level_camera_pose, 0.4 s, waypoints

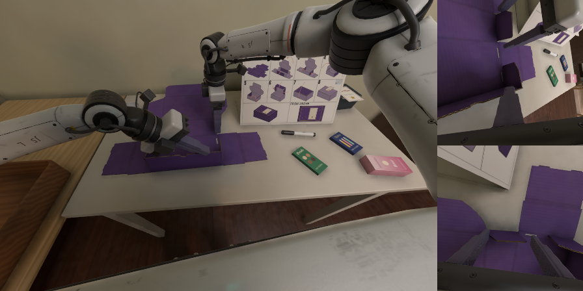R -10 400 445, 0 100 3, 11 3 -99, 94. L -43 364 269, 62 75 22, 76 -64 6, 0. Base. Camera 1239, 0 78 62, 100 0 0
R498600361500600503511503401094 L489591317562575522576436506000 B500500500

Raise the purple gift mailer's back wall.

R499593347501600490511490401092 L489595318560577521578437507000
